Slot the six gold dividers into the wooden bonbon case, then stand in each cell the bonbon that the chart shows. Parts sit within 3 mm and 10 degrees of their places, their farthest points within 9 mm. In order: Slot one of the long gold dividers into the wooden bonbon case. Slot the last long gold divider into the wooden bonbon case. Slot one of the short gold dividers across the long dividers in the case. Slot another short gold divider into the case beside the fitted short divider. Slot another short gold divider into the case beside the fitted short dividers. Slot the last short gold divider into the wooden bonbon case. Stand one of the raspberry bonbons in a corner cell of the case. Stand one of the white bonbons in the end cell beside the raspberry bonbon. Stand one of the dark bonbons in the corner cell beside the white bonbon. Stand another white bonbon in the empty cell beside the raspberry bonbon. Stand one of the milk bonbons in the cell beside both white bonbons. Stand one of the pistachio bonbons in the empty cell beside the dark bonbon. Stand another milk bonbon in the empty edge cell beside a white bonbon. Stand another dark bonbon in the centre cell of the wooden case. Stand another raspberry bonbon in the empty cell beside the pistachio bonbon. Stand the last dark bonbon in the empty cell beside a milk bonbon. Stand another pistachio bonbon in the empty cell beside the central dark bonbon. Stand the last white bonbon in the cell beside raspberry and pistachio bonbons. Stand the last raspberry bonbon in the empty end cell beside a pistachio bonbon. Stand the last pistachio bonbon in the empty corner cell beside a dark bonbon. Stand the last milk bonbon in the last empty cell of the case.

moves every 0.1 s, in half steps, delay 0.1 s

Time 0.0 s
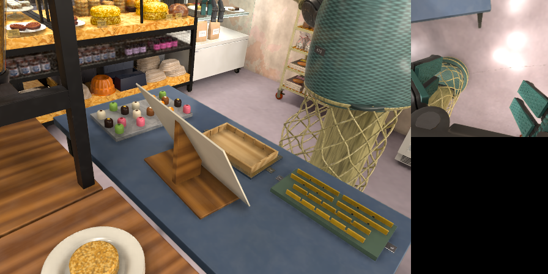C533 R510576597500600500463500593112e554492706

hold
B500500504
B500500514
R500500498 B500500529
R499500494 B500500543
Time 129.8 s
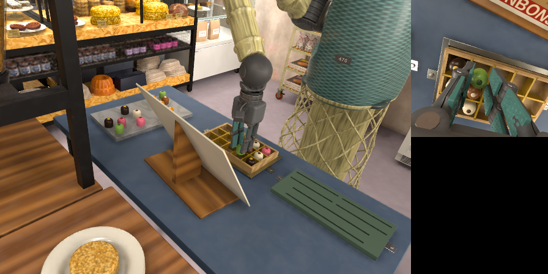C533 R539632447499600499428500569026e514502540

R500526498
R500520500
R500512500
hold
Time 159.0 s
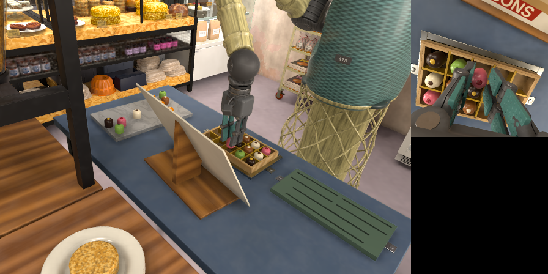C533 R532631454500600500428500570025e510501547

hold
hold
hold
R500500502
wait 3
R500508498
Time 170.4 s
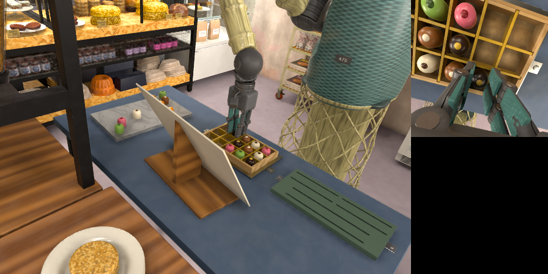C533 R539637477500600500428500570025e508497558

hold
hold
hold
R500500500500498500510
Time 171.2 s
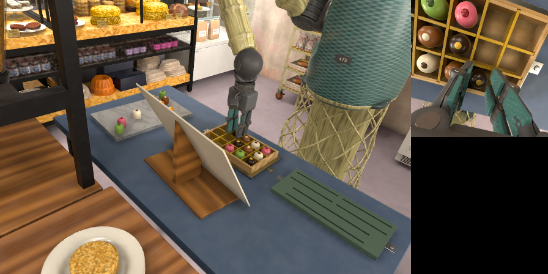C533 R539637477500600500428500569028e507498558

hold
hold
R500488500
R500472502
R489452511500504500500e499478538
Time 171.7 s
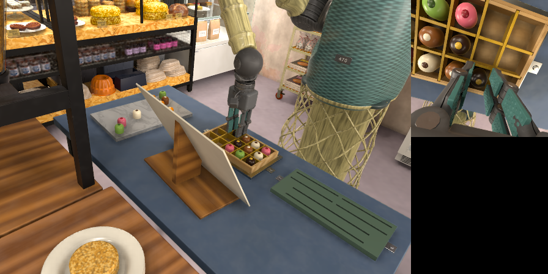C533 R539636477500600500428500569028e507497559

R473444523500506502500e495476558
R451460540500508500500e485488575
R430484558500510500500e477502586
R421500567500510500500e475510590
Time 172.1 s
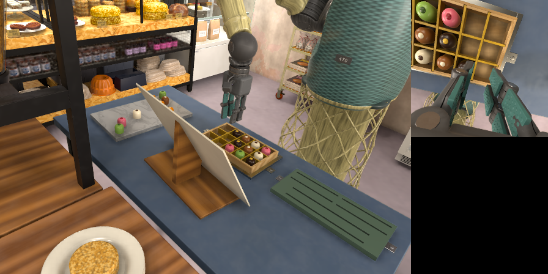C533 R531627483500600500431500573028e506493570

R419502569500512500500e477512590
R421500569500512500500e481512588
R421498567502510500500e485514587
R421498567502510502500e487518585
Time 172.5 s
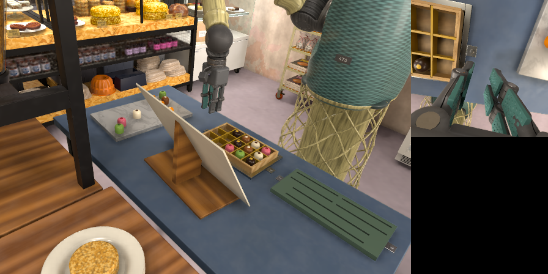C533 R514627498500600499438501578028e501496590

R419500567502512502500e490520583
R419500567500512502500e494520582
R421500567500512500500e496522580
R423498565502510500500e497526576
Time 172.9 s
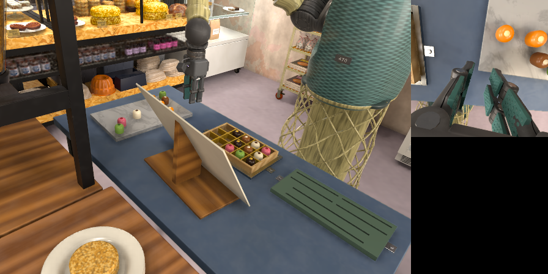C533 R497627513500600499444501583028e499500610

R419498565502510502500e499526574
R419500567502512502500e501528573
R421500567500512502500
R428502562502510500500
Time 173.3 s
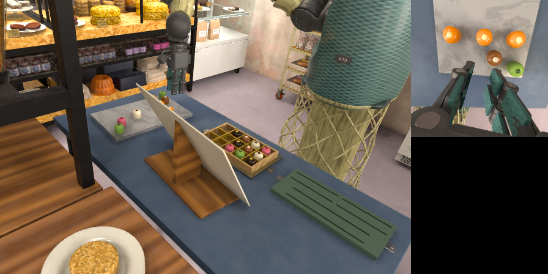C533 R480627527500600499451501587028e498507627

R437506553502508500500e503522545
R460514531502506502500e499520524
R480518516e497512506
R495512505e498502498
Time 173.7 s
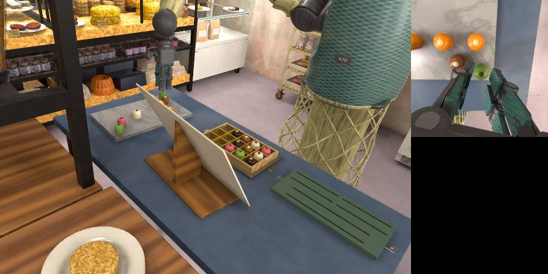C533 R468630537500600499456501590028e499512637

R500504500
hold
R502498498500502500500
hold
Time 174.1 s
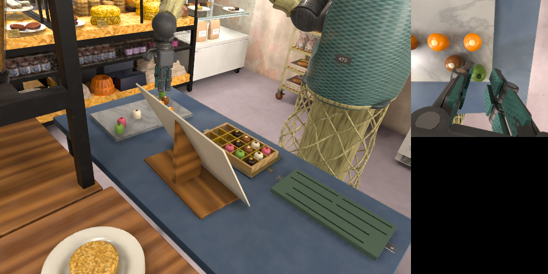C533 R468631537500600500456500590028e498513637

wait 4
R502498498
hold
hold
hold
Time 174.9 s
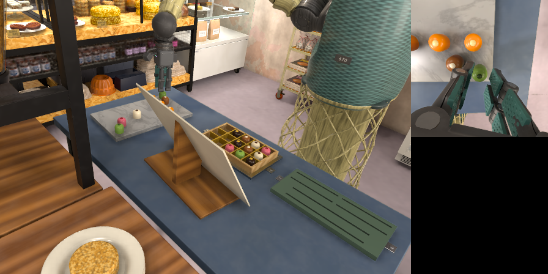C533 R468631537500600500457500590028e498512636

R500506500500500500504
R500512498
R500516498
R502516498
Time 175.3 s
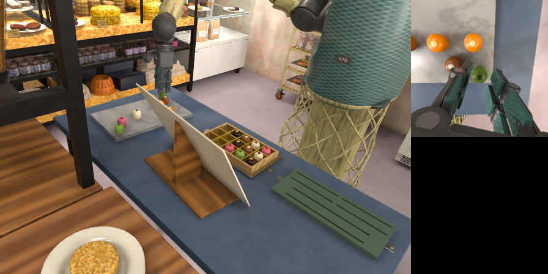C533 R468632537500600500457500590032e498513636

R502516500
R502514500
hold
hold
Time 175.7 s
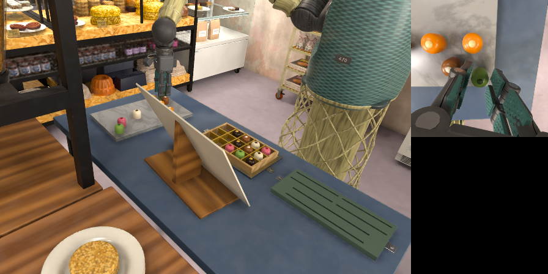C533 R468636537500600500457500590032e497513634

hold
hold
R500500500500500500491
hold
hold
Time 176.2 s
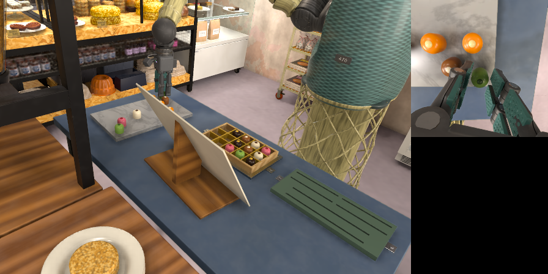C533 R468636537500600500457500590028e497513634

hold
hold
R502500498500500500496
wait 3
R502484500e503502510
R502468500e506498517
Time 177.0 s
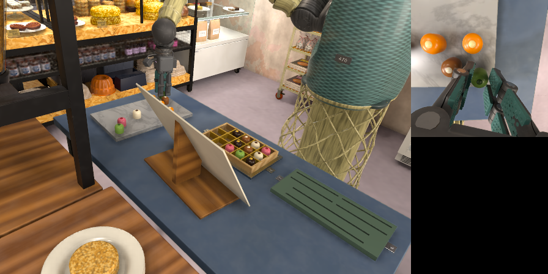C533 R468636537500600500457500590026e497513634

R504448497e510488517
R511440489500498500500
R535454464500494500500
R560476437502490500500e499464443
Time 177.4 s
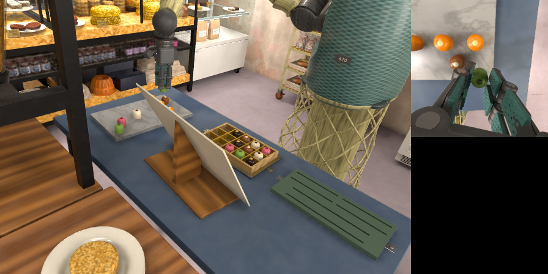C533 R469626536500600499457501590026e499511637

R574494420502488500500e496466421
R579500415500488500500e496470417
R578500419498488500500e498472415
R578500421498488500500e501472413
